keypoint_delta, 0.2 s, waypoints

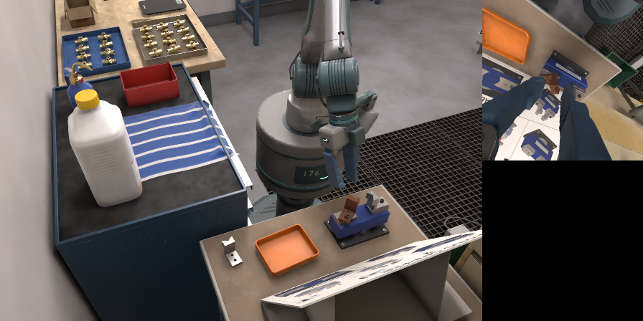R 246 684 648, 20 94 -28, 81 0 58, 32. Base. Camera 841, -2 69 72, 100 2 0

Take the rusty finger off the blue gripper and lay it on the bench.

R501498474529501507507501530
